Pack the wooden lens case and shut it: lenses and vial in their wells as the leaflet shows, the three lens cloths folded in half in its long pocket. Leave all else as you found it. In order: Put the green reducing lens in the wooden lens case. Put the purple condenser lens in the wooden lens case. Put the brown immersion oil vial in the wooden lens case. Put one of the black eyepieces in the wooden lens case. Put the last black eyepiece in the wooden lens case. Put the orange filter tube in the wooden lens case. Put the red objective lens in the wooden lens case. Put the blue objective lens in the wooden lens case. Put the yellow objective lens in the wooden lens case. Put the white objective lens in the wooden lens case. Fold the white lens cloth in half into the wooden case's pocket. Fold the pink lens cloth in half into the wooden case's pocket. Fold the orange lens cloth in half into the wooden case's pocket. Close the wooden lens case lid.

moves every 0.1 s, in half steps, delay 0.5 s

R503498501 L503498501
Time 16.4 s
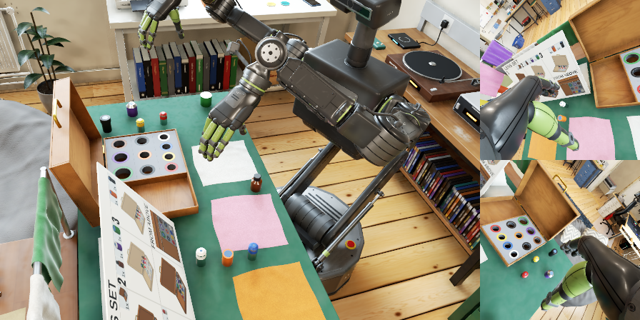C544 R455641518500600500424500435096t515488623i521606624m504606625r487607622l472604602e495642587 L502649416500600500576500565096t515512623i521394624m504394625r487393622l472396602e585631403

hold
Ri501500500r500489501l500498501
R504496498i502500500m501500500r500458494l502476507
Ri502500500m502500500r502437467l506446496
Rm502500500r503450448l507439468
Rr502477457l505462455
Rl501489465
Rl500500486
Rt500501500i501499500m500499500r500501495l500501494 L504498498
R507504505t500512501i500485501m500488500
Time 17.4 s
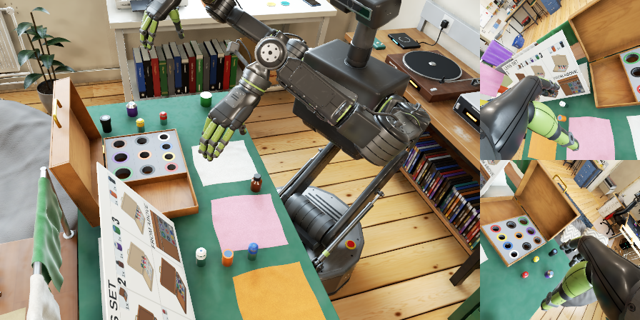C544 R455641518500600500424500435096t515488623i523605624m505606625r488550602l476562605e495642587 L502649416501600500576500565096t515512623i521394624m504394625r487393622l472396602e585631403

R517514514500498500500i500485501
R528528526t500514501i500487500m500488500
R540542535500496500500t500510500i500496500m500490500
R547552543500494500500t500506500i500496500m500495500
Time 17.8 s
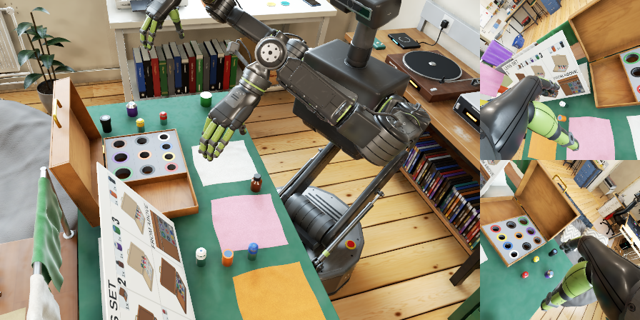C544 R455641518500600500424500435096t515488623i523605624m506606625r490539570l478538563e495642587 L502649416501600500576500565096t515512623i521394624m504394625r487393622l472396602e585631403

R550556545500494500500t500503500m500495500
R550558545500494500500t500505500i500496500m500499500r500500499l501500499
R550558545t500501500i500499500r500500499
R551556547499496498500m500499500r501500500
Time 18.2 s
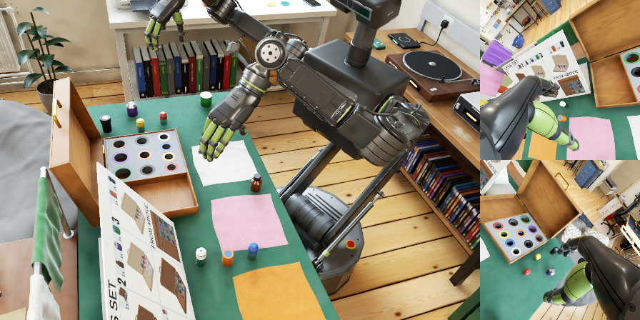C544 R459646522499600500425500434074t515502624i523589625m506593625r490540566l478539560e497648593 L502649416501600500576500565096t515512623i521394624m504394625r487393622l472396602e585631403

R553558546501494497500r500500501
R550560545502494499500e557570533
R547562543500494500500
R537570534
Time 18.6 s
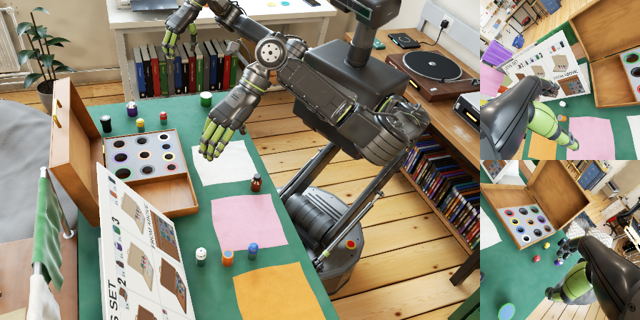C544 R468658532499600500428499431063t515508624i523585625m506587625r490540566l479539560e506661604 L502649416501600500576500565096t515512623i521394624m504394625r487393622l472396602e585631403

R528578526501496497500
R518576515e561552512
R508566507e550542507
R503550501e537528505
